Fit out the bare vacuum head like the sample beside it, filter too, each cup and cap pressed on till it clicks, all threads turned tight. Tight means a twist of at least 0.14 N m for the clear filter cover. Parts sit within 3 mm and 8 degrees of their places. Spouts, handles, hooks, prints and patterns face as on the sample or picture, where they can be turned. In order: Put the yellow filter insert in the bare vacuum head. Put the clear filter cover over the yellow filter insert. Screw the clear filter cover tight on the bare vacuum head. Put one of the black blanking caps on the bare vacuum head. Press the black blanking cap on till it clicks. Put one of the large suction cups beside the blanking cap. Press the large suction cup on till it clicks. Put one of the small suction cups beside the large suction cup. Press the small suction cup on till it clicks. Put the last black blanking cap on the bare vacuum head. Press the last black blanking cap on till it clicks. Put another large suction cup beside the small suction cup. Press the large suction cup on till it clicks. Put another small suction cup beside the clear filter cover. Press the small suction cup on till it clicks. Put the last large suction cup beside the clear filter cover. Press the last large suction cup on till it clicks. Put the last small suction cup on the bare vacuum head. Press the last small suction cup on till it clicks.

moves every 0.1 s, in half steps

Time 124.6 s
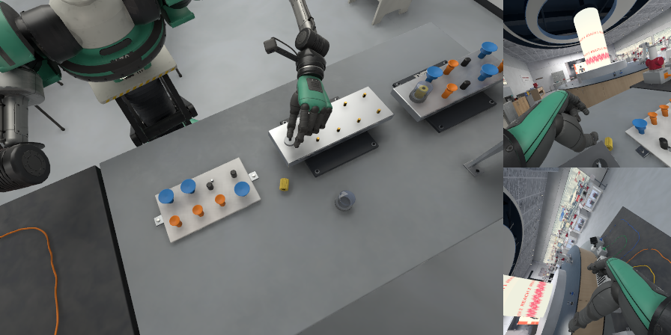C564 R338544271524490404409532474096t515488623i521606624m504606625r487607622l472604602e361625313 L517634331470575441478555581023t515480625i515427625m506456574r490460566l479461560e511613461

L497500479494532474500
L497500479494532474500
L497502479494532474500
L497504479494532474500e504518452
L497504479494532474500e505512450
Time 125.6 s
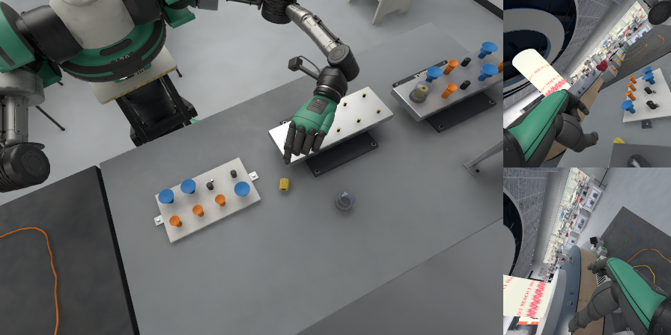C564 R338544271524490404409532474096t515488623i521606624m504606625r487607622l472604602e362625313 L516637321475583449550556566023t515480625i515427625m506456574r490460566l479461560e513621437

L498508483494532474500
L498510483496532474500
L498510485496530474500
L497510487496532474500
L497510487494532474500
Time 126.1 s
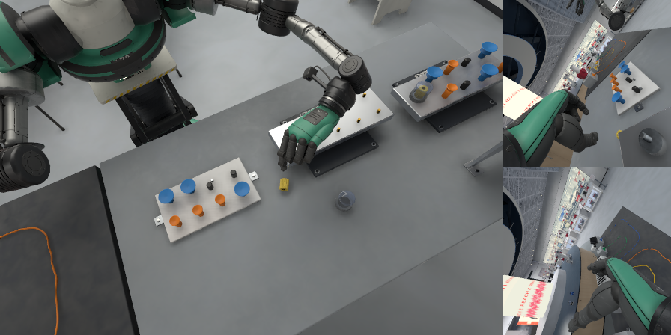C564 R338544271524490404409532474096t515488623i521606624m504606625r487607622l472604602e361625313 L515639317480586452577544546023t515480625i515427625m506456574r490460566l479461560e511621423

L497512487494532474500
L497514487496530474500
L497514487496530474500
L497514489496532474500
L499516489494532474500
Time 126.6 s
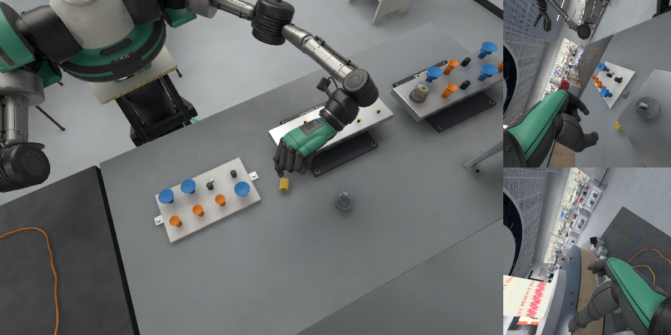C564 R338544271524490404409532474096t515488623i521606624m504606625r487607622l472604602e361625313 L515643314486587453594526520023t515480625i515427625m506456574r490460566l479461560e507617410

L499516489494532476500
L499518489496530476500
L496518491496528476500
L498516491495526478500
L498514493497522481500
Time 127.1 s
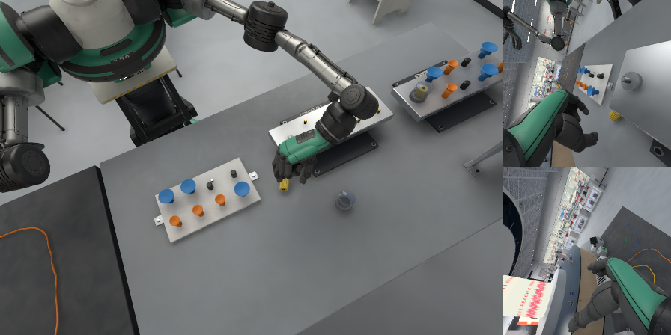C564 R338544271524490404409532474096t515488623i521606624m504606625r487607622l472604602e362625313 L515647312491587452600507495023t515480625i515427625m506456574r490460566l479461560e502613400

L499510496498518485500
L499508498499512489500
L501504498500508494500
hold
L498500499501502498500
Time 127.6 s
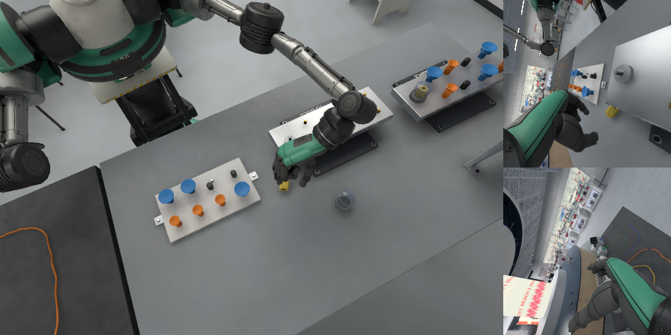C564 R338544271524490404409532474096t515488623i521606624m504606625r487607622l472604602e361625313 L515649311493587452599500486023t515480625i515427625m506456574r490460566l479461560e499611397

hold
hold
L502500501
hold
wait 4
L498498499
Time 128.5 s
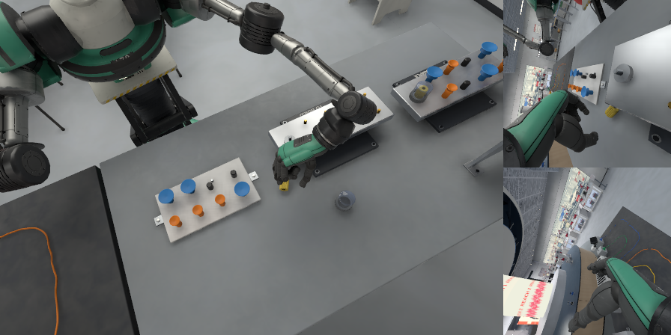C564 R338544271524490404409532474096t515488623i521606624m504606625r487607622l472604602e362625313 L515649311493588452599500486023t515480625i515427625m506456574r490460566l479461560e499611396

hold
L498500499
hold
hold
L499500502
L497508505e507500512
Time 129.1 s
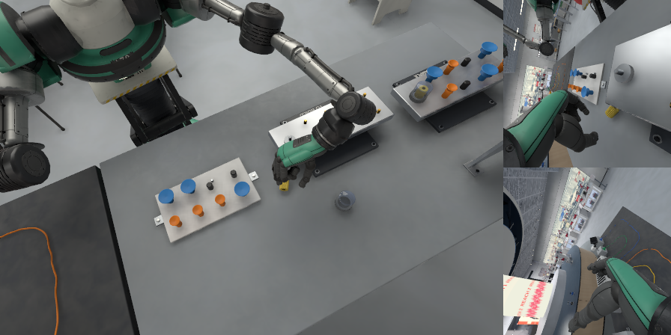C564 R338544271524490404409532474096t515488623i521606624m504606625r487607622l472604602e362625313 L514649311493588452599500486023t515480625i515427625m506456574r490460566l479461560e499612397

L493518513502500501500e513508520
L489530520504502499500
L486540523504502499500
L488540522504502499500
L493536519
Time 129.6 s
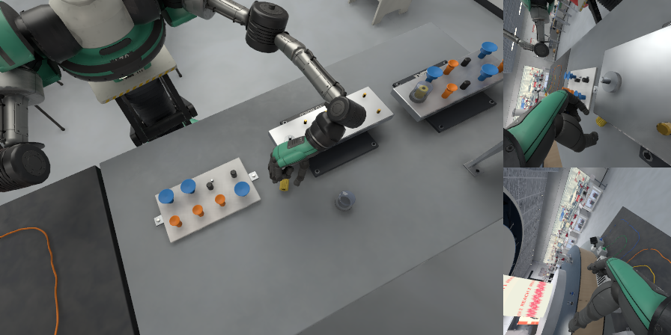C564 R338544271524490404409532474096t515488623i521606624m504606625r487607622l472604602e361625313 L512657315494589455599500485023t515480625i515427625m506456574r490460566l479461560e503616403

L498534514
L499532512t500496500i500502500
L500522506t500494500i500504500
L501514504t500494500i500504500
L501506502t500495500i500504500
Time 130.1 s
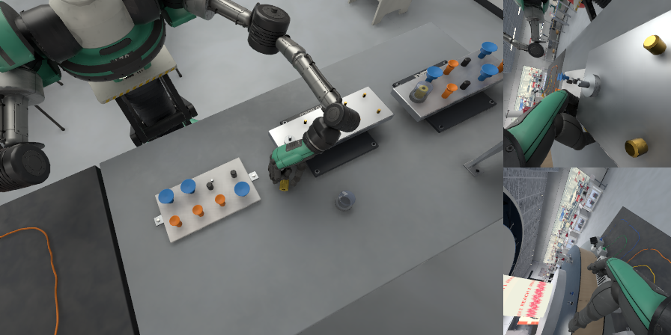C564 R338544271524490404409532474096t515488623i521606624m504606625r487607622l472604602e361625313 L512664317493589455599500485018t515475625i515429625m506456574r490460566l479461560e504620406

Lt500495500i500504500
Lt500496500i500504500
Lt500496500i500505500
Lt500496500i500505500
Lt500495500i500505500
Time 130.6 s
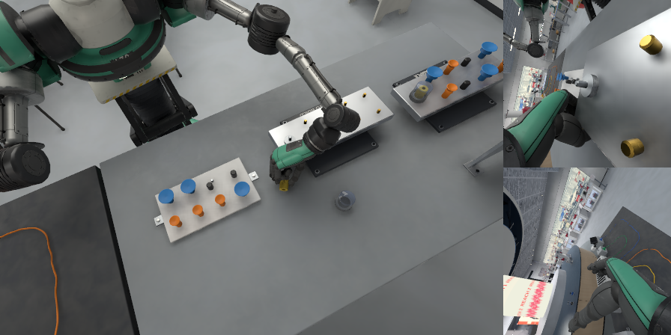C564 R338544271524490404409532474096t515488623i521606624m504606625r487607622l472604602e361625313 L512664318493589455599500485009t515470625i515435625m506456574r490460566l479461560e504620406

Lt501498499i500502499
Lt501492498i501507498m500500499r500500498l500500499
L498496499t502487496i502512496m500500497r500500497l501500497
L501490498t501490497i501509497
L499480498t501494498i501505498m500500497r500500497l501499497
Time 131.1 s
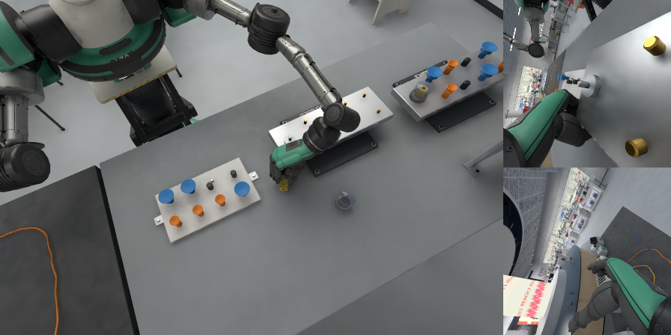C564 R338544271524490404409532474096t515488623i521606624m504606625r487607622l472604602e361625313 L512663317493589455599500485006t515468624i515437625m507456572r490460563l479461557e504620406

L499472496i501505499m500500497r500500497l501500497
L499468496m500500497
L499466496m500500497r500500497l500500498
L499470498
L499476498t500495499m500500497r500499498l500499499
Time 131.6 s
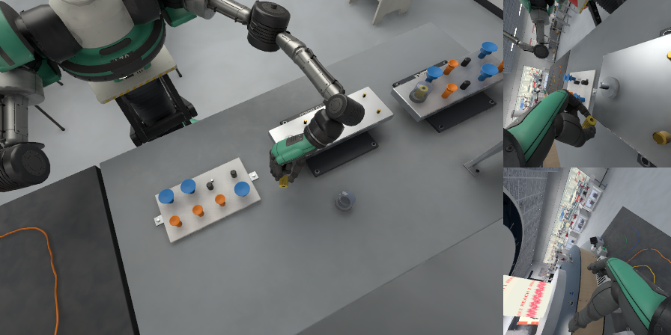C564 R338544271524490404409532474096t515488623i521606624m504606625r487607622l472604602e361625313 L511656316493589455599500485007t515468624i516436625m507456567r490460559l479460554e504617405

L501488498
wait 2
Lr500499499l500499499
hold
L498494499500498500500
L498482499501494502500
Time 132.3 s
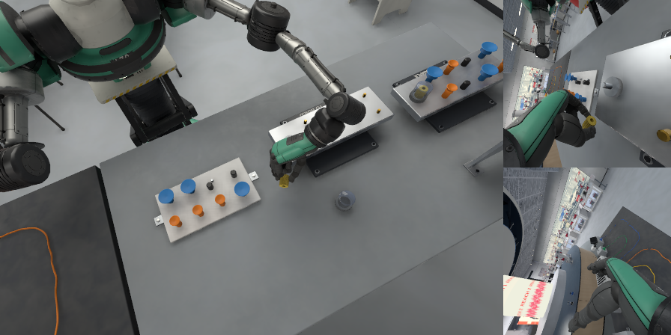C564 R338544271524490404409532474096t515488623i521606624m504606625r487607622l472604602e361625313 L511654316493589455599500485007t515468624i516436625m507456566r490458558l478459553e504616404

L499474498501486504500
L499470498503480505500e512490518
L499470498504472507500e516492527
L498468499504466507500
L499472504506462510500
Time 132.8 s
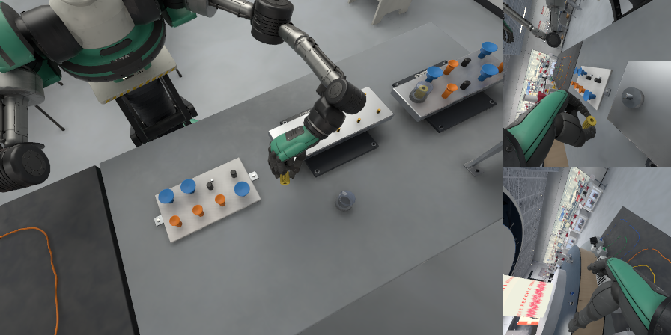C564 R338544271524490404409532474096t515488623i521606624m504606625r487607622l472604602e362625313 L511648315497590457600504501007t515468624i516436625m507456565r490458558l478459553e507615409

L501472511505460512500
L503476513505460512500
L502482515503462511500
L501488513503462513500
L502490515503462513500
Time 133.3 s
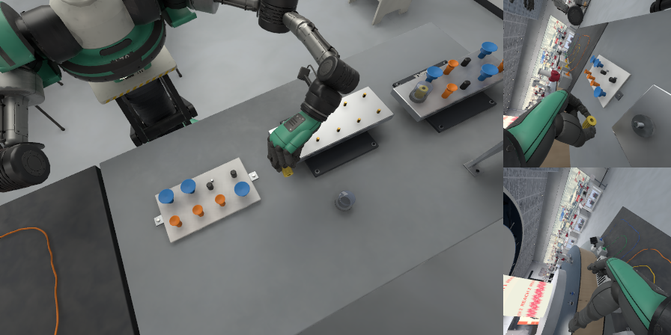C564 R338544271524490404409532474096t515488623i521606624m504606625r487607622l472604602e361625313 L512643318503592461593512535007t515468624i516436625m507456565r490458558l478459553e511616421

L502490515503462513500
L502494517503462513500e510496548
L502494515503462513500e508492548
L504494517502462515500e507494545
L504494517502462515500e506492547
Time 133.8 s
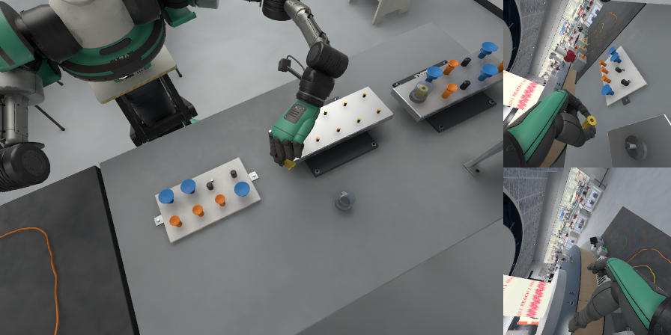C564 R338544271524490404409532474096t515488623i521606624m504606625r487607622l472604602e361625313 L512641322505594465572521566007t515468624i516436625m507456565r490458558l478459553e513615433

L504496517502462515500e505492545
L502494515500462515500
L502494515500464516500
L502494517500464516500t501494498
L504496516500462516500
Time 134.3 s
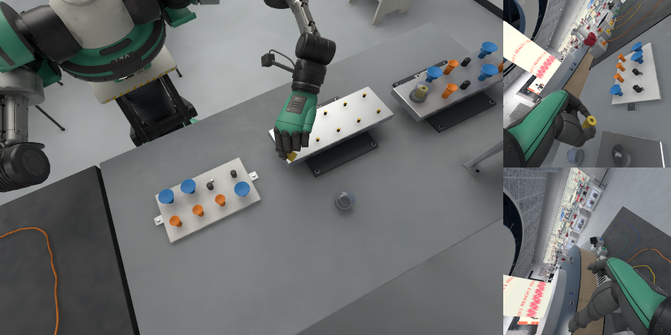C564 R338544271524490404409532474096t515488623i521606624m504606625r487607622l472604602e361625313 L513640326503594467547528584007t515468624i516436625m507456565r490458558l478459553e514613443

L504496516498462516500
L504496516498464516500
L502496517498464516500
L502496517497464518500t501495499
L504496517497462518500
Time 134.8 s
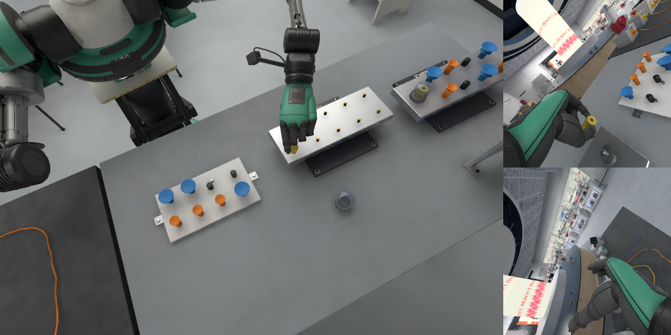C564 R338544271524490404409532474096t515488623i521606624m504606625r487607622l472604602e361625313 L514639330501594466510533594007t515468624i516436625m507456565r490458558l478459553e513611452

L504496517497462518500t501494499i500507498
L504496517495464519500t501494499i500506498
L503496519493464519500
L503498519493464519500
L502498517493464519500
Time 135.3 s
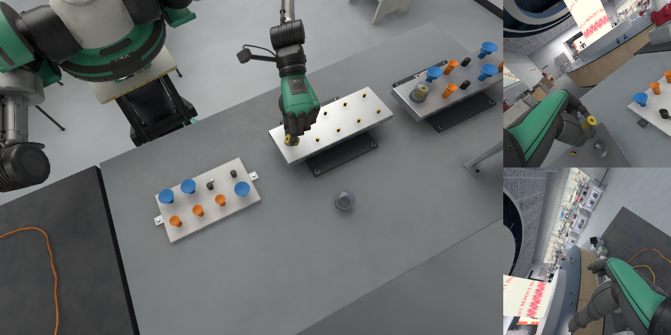C564 R338544271524490404409532474096t515488623i521606624m504606625r487607622l472604602e361625313 L515638334498593462478536591007t515469624i515437625m507456565r490458558l478459553e512610460

L502498515493464519500
L504498517491464518500
L504498517489466518500
L503500519489466518500
L503500519489466520500
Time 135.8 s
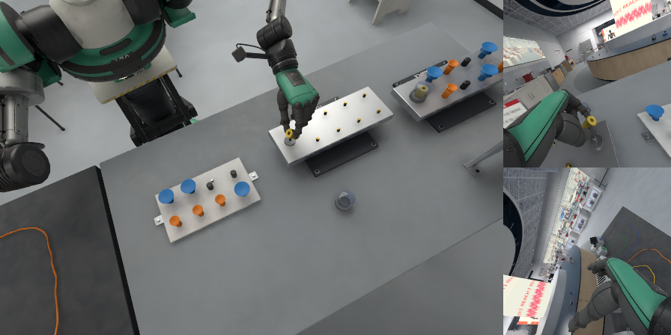C564 R338544271524490404409532474096t515488623i521606624m504606625r487607622l472604602e361625313 L516638338496589454447537576007t515468624i515437625m507456565r490458558l478459553e510609465

L503500519487464519500
L503500519487466519500
L501500519487466517500
L501500519485466517500
L501500519483466518500
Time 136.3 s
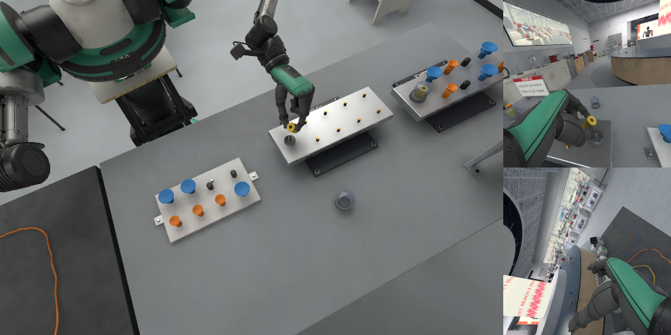C564 R338544271524490404409532474096t515488623i521606624m504606625r487607622l472604602e361625313 L517638343498582443420533550007t515468624i515437625m507456565r490458558l478459553e509608468

L503502519483466518500
L504502517483468516500
L500502516483468516500
L500504516481468516500
L501504519480468515500
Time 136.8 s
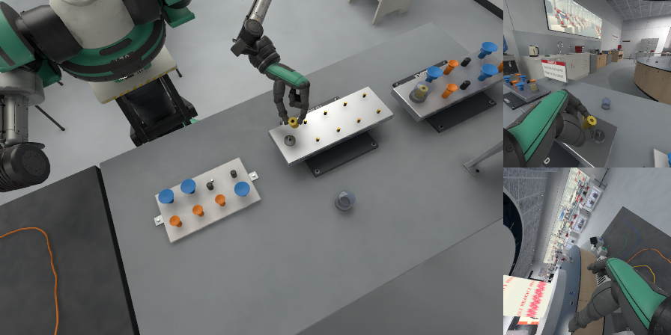C564 R338544271524490404409532474096t515488623i521606624m504606625r487607622l472604602e361625313 L517638347505572431405526520007t515468624i515437625m507456565r490458558l478459553e509609469

L501504519480468515500
L501502519480468515500
L499502518478468515500t500493498
L501504519478468513500t500494499
L500506516476470512500
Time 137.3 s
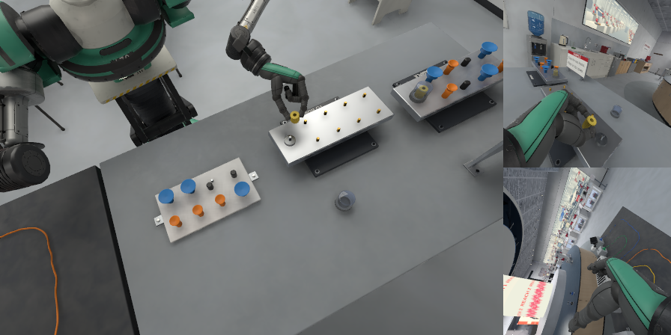C564 R338544271524490404409532474096t515488623i521606624m504606625r487607622l472604602e361625313 L518638351516561422402516492007t515468624i515437625m507456565r490458558l478459553e509610468

L500506515477472510500
L499508510479474511500t500494498e506510477
L498508506483478508500
L498504501486482505500
L498506499491488504500
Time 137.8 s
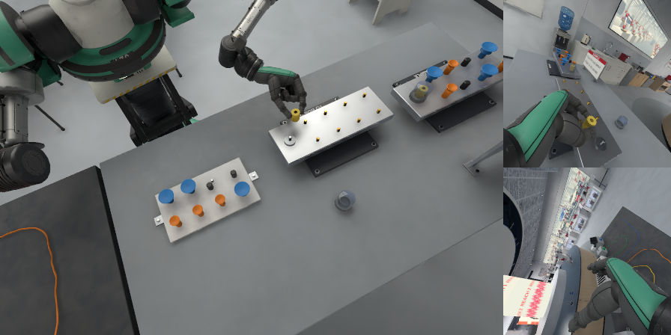C564 R338544271524490404409532474096t515488623i521606624m504606625r487607622l472604602e361625313 L518640354531548418406504467007t514468624i515437625m507456565r490458558l478459553e510614463

hold
hold
hold
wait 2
L496500491
L493502480
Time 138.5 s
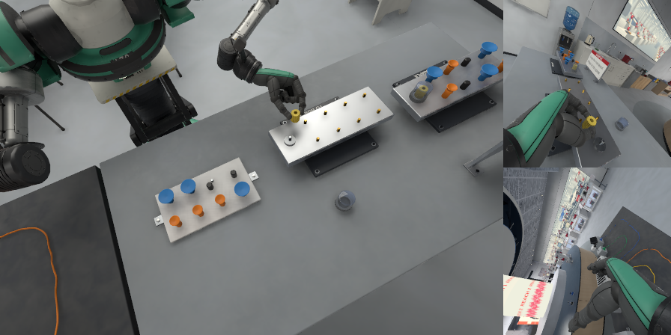C564 R338544271524490404409532474096t515488623i521606624m504606625r487607622l472604602e361625313 L519640354532546417406502465007t514468624i515437625m507456565r490458558l478459553e511615461

L489502464
L486502457
L486502457
L490500466
L493500478
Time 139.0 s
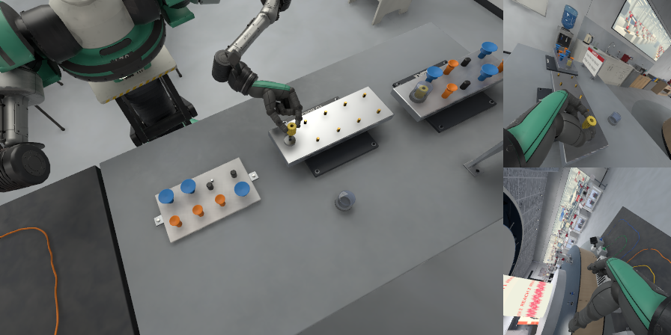C564 R338544271524490404409532474096t515488623i521606624m504606625r487607622l472604602e361625313 L516641344532547418406502465007t514468624i515437625m507456565r490458558l478459553e512620450

L495500486
L498502493
L499504498
L500508500
L499510502
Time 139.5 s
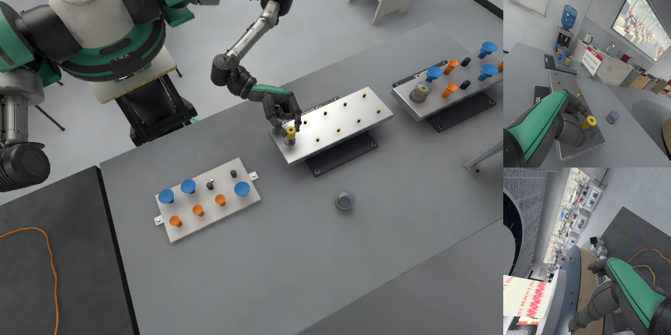C564 R338544271524490404409532474096t515488623i521606624m504606625r487607622l472604602e361625313 L515641342532546417406502465007t514468624i515437625m507456565r490458558l478459553e512621448

L499512502
L500514500
L500516500
L500514500
L499508502
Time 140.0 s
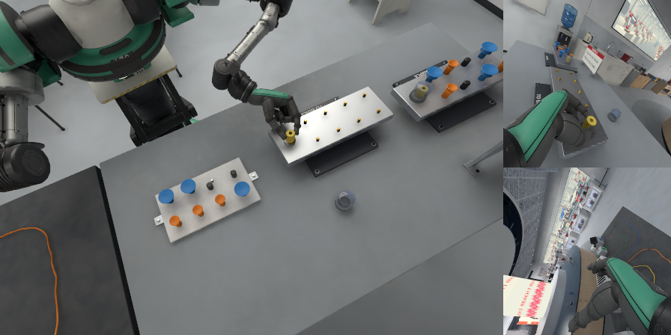C564 R338544271524490404409532474096t515488623i521606624m504606625r487607622l472604602e361625313 L515645342532546417406502465007t514468624i515437625m507456565r490458558l478459553e512623448

hold
hold
L500504500t500497499i500503499
Lt499500500i500501500
Lt500501500i500499500
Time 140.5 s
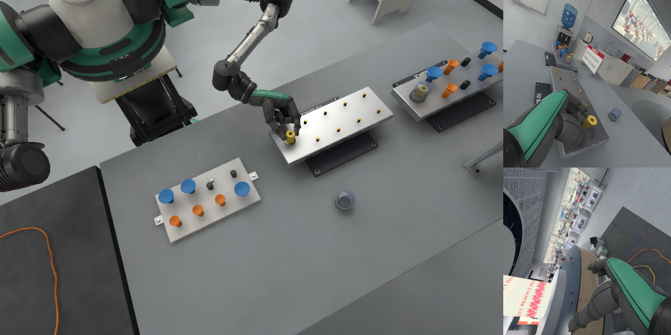C564 R338544271524490404409532474096t515488623i521606624m504606625r487607622l472604602e361625313 L515646342532546417406502465008t515469624i515436625m507456565r490458558l478459553e512623448

Lt499502500i500498500
L500498500t500502500i500498500
Lt500503500i500497500
L499496502t500508500i500493500m500500502r500500502l500501502
L498496506m500499504r500502503l500501504
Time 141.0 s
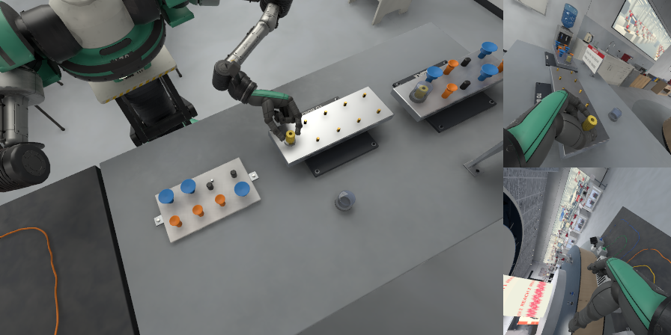C564 R338544271524490404409532474096t515488623i521606624m504606625r487607622l472604602e361625313 L515646342532546417406502465017t515475624i515430625m507456566r490459559l478459554e512623448

L495496511m500500506r500503504
L493494519m500500506r500502503l500500503e501486511
L492482523t500501500r500500502
L492468523m500500503r500500502l500500502
L502460509508508500500r500500502
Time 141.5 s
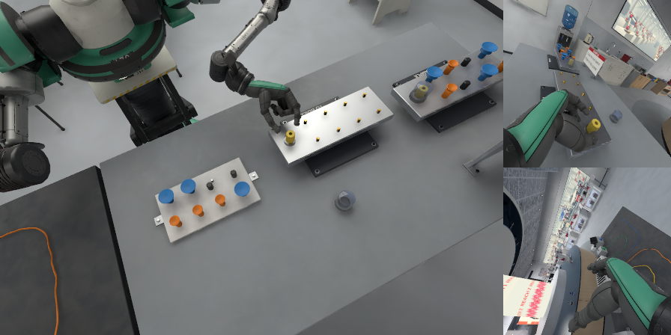C564 R338544271524490404409532474096t515488623i521606624m504606625r487607622l472604602e361625313 L513641347532547417406502465022t515479624i515428625m507456574r490461564l478460558e512620451

L512462495517514498500t500503500i500497500
L520472480524522496500t501509500i500491500r500499502l501501501
L524482473528524495500l501501501
L527488466531526493500t500506500
L528490462531526493500
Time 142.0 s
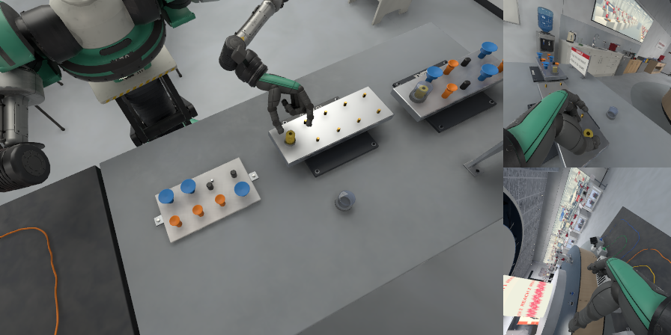C564 R338544271524490404409532474096t515488623i521606624m504606625r487607622l472604602e361625313 L518637342520562424402510483034t515487624i515419625m507456574r491460566l479461559e513615453

L534490455530526495500
L540492448530526495500
L542494443528526495500
L542494441529526493500e504492452
L544496441529526493500e503488447
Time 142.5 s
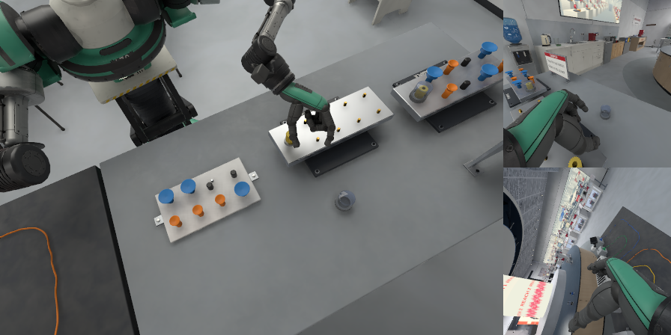C564 R338544271524490404409532474096t515488623i521606624m504606625r487607622l472604602e361625313 L528636328506580441402516511035t515488624i515419625m507456574r491460566l479461559e514614444

L544496441531526493500
L541502445530524495500
L539504446531524493500
L535508451531526493500
L530506454529526493500
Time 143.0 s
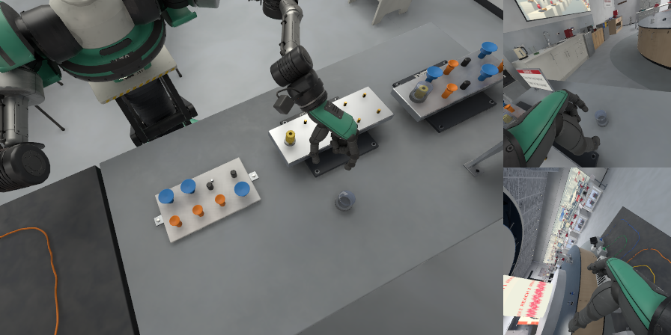C564 R338544271524490404409532474096t515488623i521606624m504606625r487607622l472604602e361625313 L537637315499593464408514537035t515488624i515419625m507456574r491460566l479461559e513612429

L528508458529526493500
L527512461531524493500
L524516463531524493500
L522520464528524495500
L522522464524522494500
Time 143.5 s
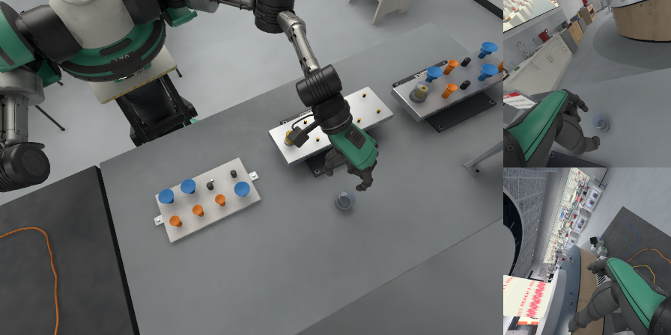C564 R338544271524490404409532474096t515488623i521606624m504606625r487607622l472604602e361625313 L544641307498599488419505559035t515488624i515419625m507456574r491460566l479461559e508609411

L523524469522520495500
L517522475517516496500
L510522484513510497500
L506518493
L502514499501502498500
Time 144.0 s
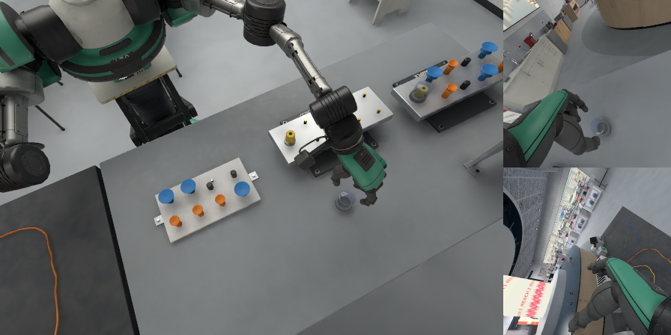C564 R338544271524490404409532474096t515488623i521606624m504606625r487607622l472604602e361625313 L547646302499600500425499567035t515488624i515419625m507456574r491460566l479461559e501607399

L502510501
hold
hold
hold
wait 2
L500508500
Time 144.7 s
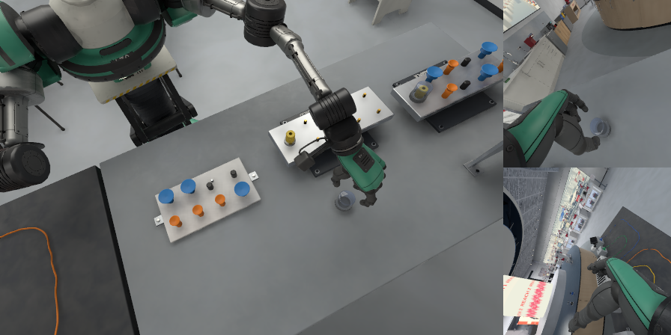C564 R338544271524490404409532474096t515488623i521606624m504606625r487607622l472604602e361625313 L547647302500600500426500567035t515488624i515419625m507456574r491460566l479461559e501608399

L500520500
L500534500
L500540500
L500540500
L500532500t500495500i500503500e499506502
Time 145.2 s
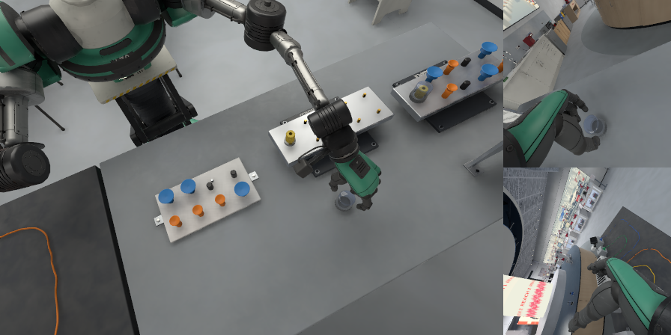C564 R338544271524490404409532474096t515488623i521606624m504606625r487607622l472604602e361625313 L547655302500600500426500567035t515488624i515419625m507456574r491460566l479461559e501612400

L500522500t500493500i500505500
L499512502i500505500
Lt500496500i500505500
Lt500496500i500504500
L500500500i500504500
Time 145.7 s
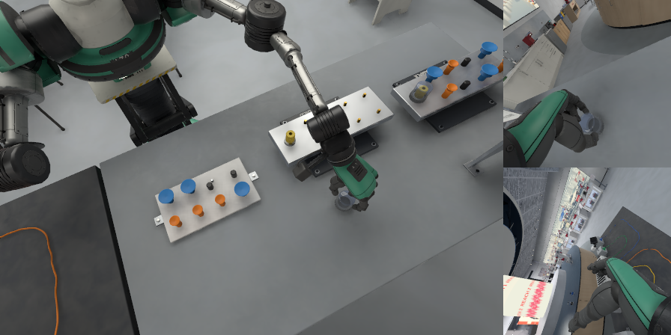C564 R338544271524490404409532474096t515488623i521606624m504606625r487607622l472604602e361625313 L547659302500600499426500567025t515481624i515425625m507456574r491460566l479461559e501612400

Lt500496500i500504500
Lt500496500i500504500
L500498500t500500499i500499500
L500494500t500493499i500506499m500500499r500500499l500500499
L500488500t501486497i502513497m500500497r500500497l500500497
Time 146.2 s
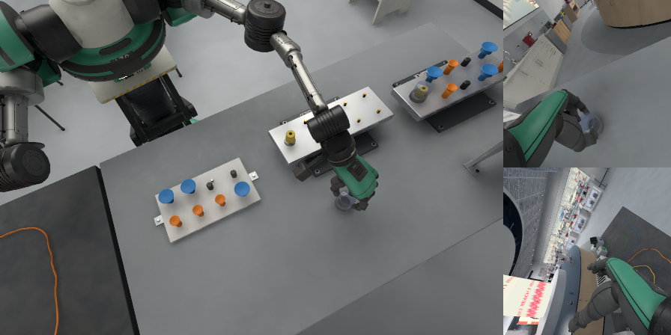C564 R338544271524490404409532474096t515488623i521606624m504606625r487607622l472604602e361625313 L547658302500600500426500567020t515477624i515428625m507456574r491460565l479461559e501612400

L500480500t501481496i502519496
L499474502i502518495m500500497r500500497
L499474502t501481495i502520495m500500497r500500497l501499498
L500478500t502480495m500500497l501499498
L500486500t502479494i503520495m500500497r499500497l501499498
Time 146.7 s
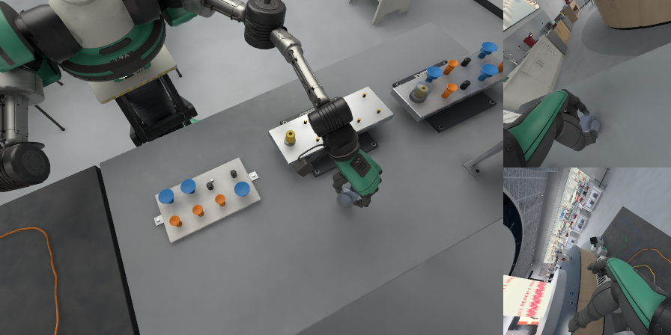C564 R338544271524490404409532474096t515488623i521606624m504606625r487607622l472604602e361625313 L547653302500600499426500567018t515476624i515430625m507456569r491460561l479460555e501610400

Lm500500497r499500497l500500498
Lm500500497l500500498
Li502521494m500500497r500499498l500500498
Lm500500497r500499498l500499498
L498494501501498498500
